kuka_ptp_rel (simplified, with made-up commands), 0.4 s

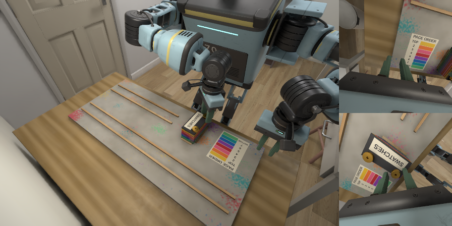R joints 123 -5 -98 91 -85 82 -42, 396 112 86, 1 -1 -100, -68 -74 0, 38. L joints 117 69 -89 120 90 -90 50, 431 332 103, 1 -1 -100, -2 -100 1, 24. Torso joints 396. Base. Camera 833 277 561, -55 -43 -72, -60 80 -2

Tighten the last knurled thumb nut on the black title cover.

R: PTP_REL {A1 -0.75, A2 -0.02, A3 0.56, A4 0.20, A5 -1.22, A6 0.76, A7 -51.17}
L: PTP_REL {A1 -0.13, A2 -0.01, A3 -0.09, A4 -0.06, A5 -0.08, A6 0.12, A7 -0.05}
